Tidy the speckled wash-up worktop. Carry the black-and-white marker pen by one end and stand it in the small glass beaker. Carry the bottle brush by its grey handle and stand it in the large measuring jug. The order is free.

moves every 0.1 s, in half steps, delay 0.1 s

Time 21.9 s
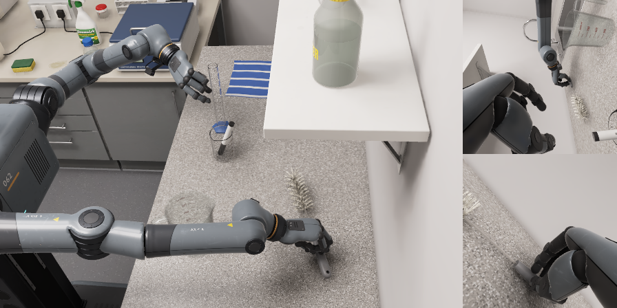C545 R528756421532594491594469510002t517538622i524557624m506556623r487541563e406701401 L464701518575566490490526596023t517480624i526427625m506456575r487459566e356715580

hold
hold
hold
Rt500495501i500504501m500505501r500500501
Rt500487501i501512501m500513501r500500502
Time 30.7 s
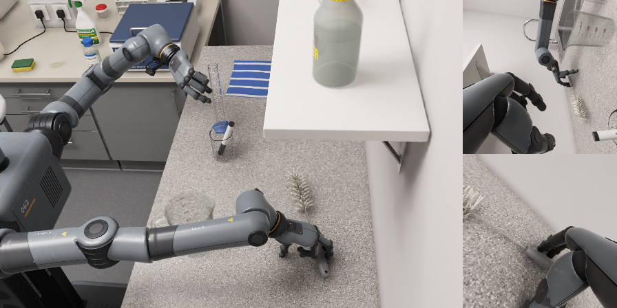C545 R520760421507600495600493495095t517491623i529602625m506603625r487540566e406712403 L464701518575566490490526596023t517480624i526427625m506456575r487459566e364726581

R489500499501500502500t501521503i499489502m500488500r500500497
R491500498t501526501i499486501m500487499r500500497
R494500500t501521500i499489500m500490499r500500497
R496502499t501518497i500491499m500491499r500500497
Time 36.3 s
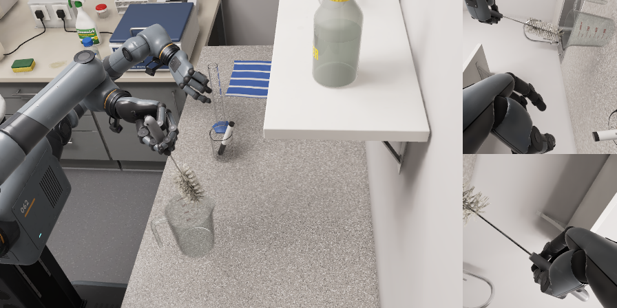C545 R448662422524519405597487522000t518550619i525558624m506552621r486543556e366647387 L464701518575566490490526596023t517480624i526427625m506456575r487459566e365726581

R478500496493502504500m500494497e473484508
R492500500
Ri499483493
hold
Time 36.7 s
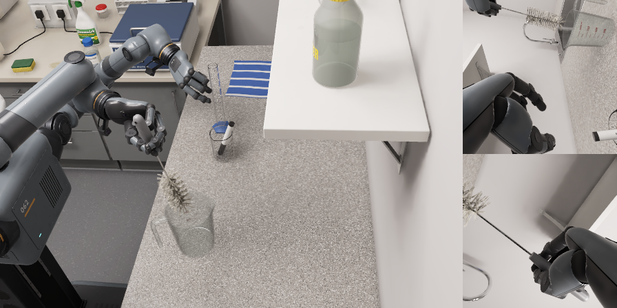C545 R441660421523512404597492522000t518550619i525558624m506552621r486543556e361645387 L464701518575566490490526596023t517480624i526427625m506456575r487459566e364726581

hold
R505506509
R507518517502500499500
R509540510506500498500
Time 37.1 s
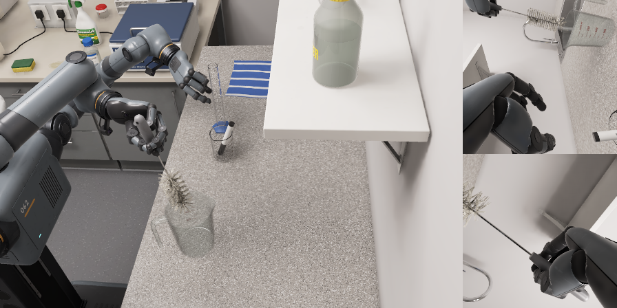C545 R442661422523513404597492522000t518550619i525558624m506552621r486543556e361645388 L464701518575566490490526596023t517480624i526427625m506456575r487459566e364726581

R508560498510498499500t504519489
R505574482513498501500
R501578475513500501500m500495498
R499582484510500499500
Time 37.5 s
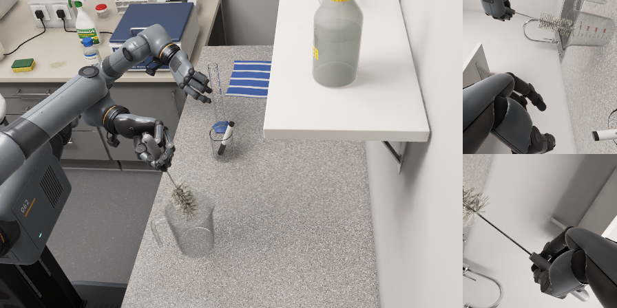C545 R444675421524520405597490523000t518550619i525558624m506552621r486543556e365647387 L464701518575566490490526596023t517480624i526427625m506456575r487459566e364726581

R500582494
R501578502
R501570504
R501558502
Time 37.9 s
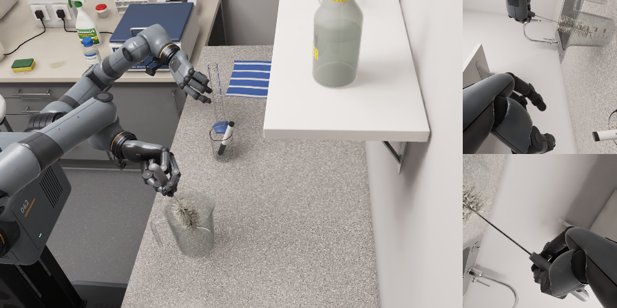C545 R444692420525523406597489523000t518550618i525558624m506552622r486543556e370650386 L464701518575566490490526596023t517480624i526427625m506456575r487459566e364726581

R501546502e509502518
R501530502e500494521
R499516502e496494516
R498508501e496496507
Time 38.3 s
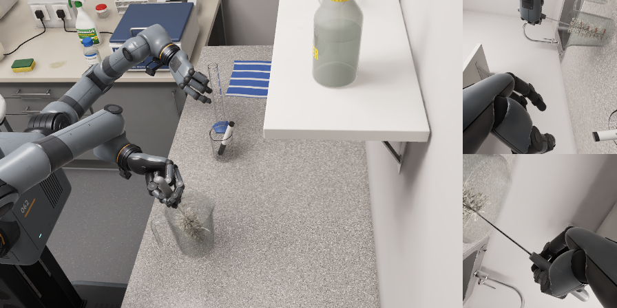C545 R444701420524523406597489522000t518550618i525558624m506552622r486543556e372651390 L464701518575566490490526596023t517480624i526427625m506456575r487459566e364726581

hold
hold
R502502499
R500500500
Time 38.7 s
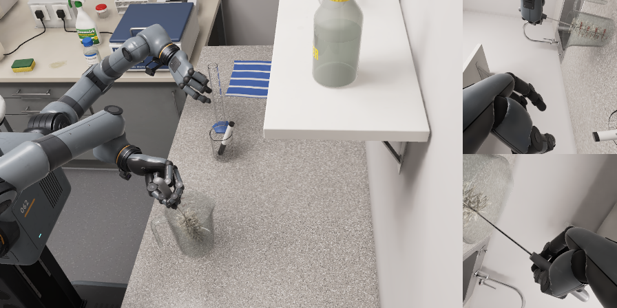C545 R444702420525523406597489522000t518550618i525558624m506552622r486543556e372650391 L464701518575566490490526596023t517480624i526427625m506456575r487459566e364726581

R500500500t505519489
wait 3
R500500500
hold
Rm500496498
Rt504518490i499484494
Rt502508495i499493498m500498499
Rt499498499i500501500m500501500
Rt499497499i500502500
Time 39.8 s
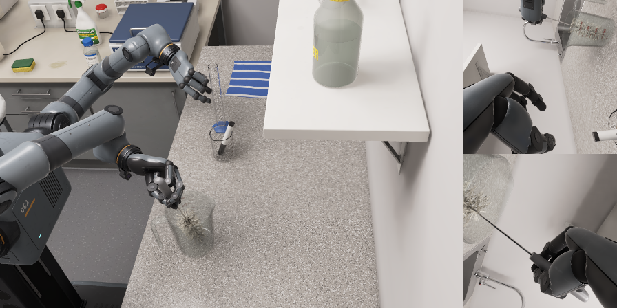C545 R444702420525523406597489523000t518550618i525559624m506552622r486543556e372650390 L464701518575566490490526596023t517480624i526427625m506456575r487459566e364726581

Ri500503500m500502500
Rt500497500i500503500m500503500
Rt499496501i500504501m500504501
Rt498485504i501509501m500512502r500498504
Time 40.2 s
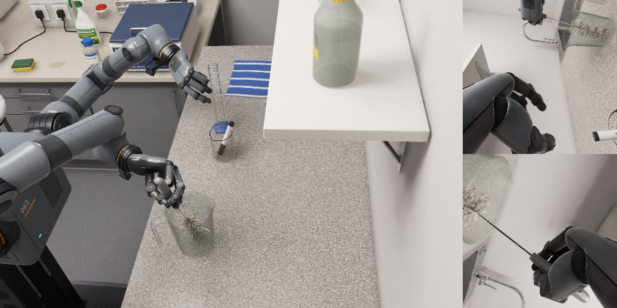C545 R444702420525523406597489523000t518547617i525562624m506554621r486543556e372650390 L464701518575566490490526596023t517480624i526427625m506456575r487459566e364726581

Rt498477505i501514501m500518503r500499505
Rt499477504i501512500m500517502r500499505
Rt500484502i501506500m500511501r500499506
hold
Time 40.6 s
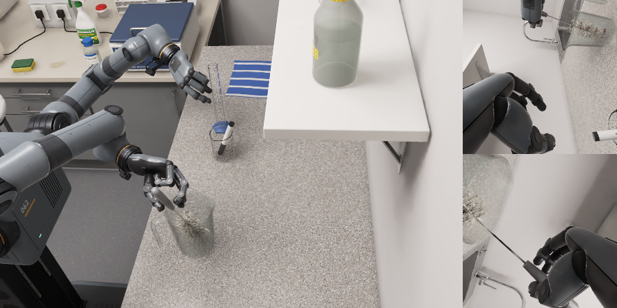C545 R444702420525523406597489523030t516526622i526575625m506571624r487542561e372650390 L464701518575566490490526596023t517480624i526427625m506456575r487459566e364726581

Rr500499504
hold
Ri500499499
R499496504t501494500i500504499m500505500r500500501
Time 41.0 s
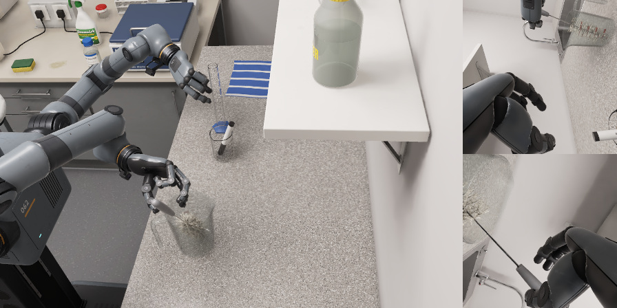C545 R444702420525523406597489523041t516518623i526576625m506576624r487540566e372650390 L464701518575566490490526596023t517480624i526427625m506456575r487459566e364726581

R497492511i500505500
R495478524
R492462538m500502500
R490448546
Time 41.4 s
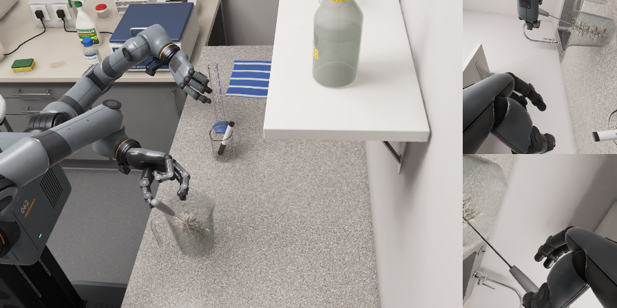C545 R443698424524523406597489522051t517513623i527581625m506580625r487540567e371650392 L464701518575566490490526596023t517480624i526427625m506456575r487459566e365726581

R490438551
R489432549
R490430545
R492442536
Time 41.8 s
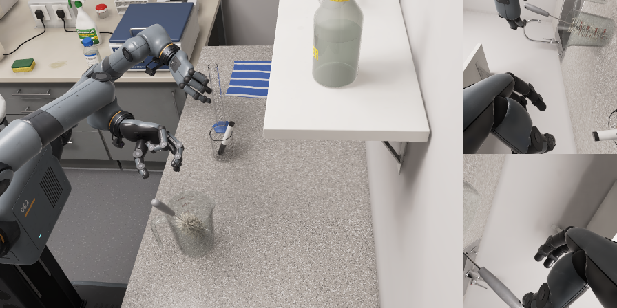C545 R441685434524523406597489522052t517513623i527581625m506581625r487540567e369647398 L464701518575566490490526596023t517480624i526427625m506456575r487459566e364726581

R494460523
R497478511
hold
hold
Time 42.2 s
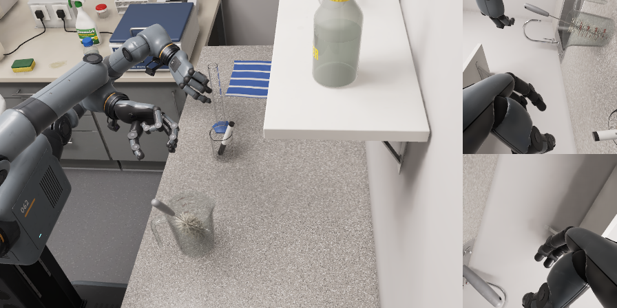C545 R440677439524523406597489522052t517513623i527581625m506581625r487540567e367646402 L464701518575566490490526596023t517480624i526427625m506456575r487459566e364726581

hold
hold
hold
hold
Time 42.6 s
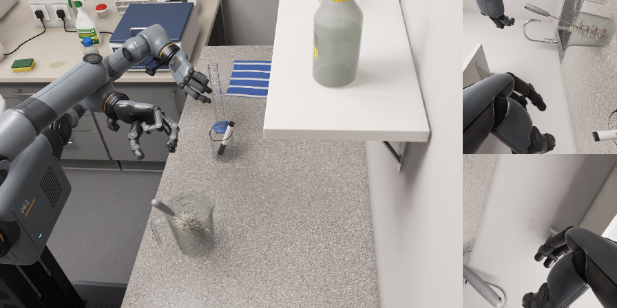C545 R440677439524523406597489522052t517513623i527581625m506581625r487540567e367646402 L464701518575566490490526596023t517480624i526427625m506456575r487459566e364726581

hold
hold
hold
hold
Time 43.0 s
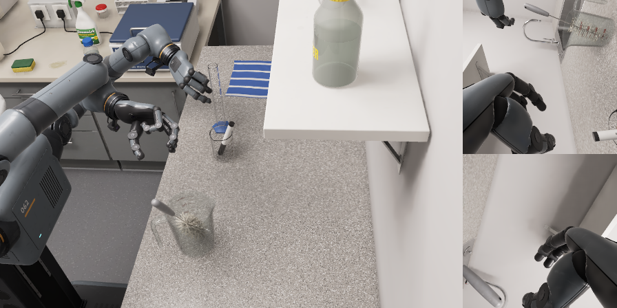C545 R440677439524523406597489522052t517513623i527581625m506581625r487540567e367646402 L464701518575566490490526596023t517480624i526427625m506456575r487459566e365726581

done
